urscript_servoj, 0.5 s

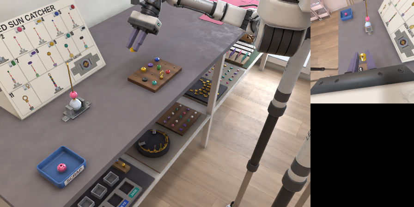R joints 96 68 -80 104 -68 79 -59, 663 -203 164, 33 67 -67, 89 -45 -1, 21. Torso joints 663. Camera 448 711 696, 10 -75 -65, -99 -16 3
servoj([1.6822, 1.1919, -1.3950, 1.8149, -1.1888, 1.3839, -1.0228])
rq_move(207)
set_torso([0.663])

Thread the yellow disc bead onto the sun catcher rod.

servoj([1.4489, 1.2760, -1.3402, 1.8249, -1.2111, 1.2609, -0.8023])
rq_move(255)
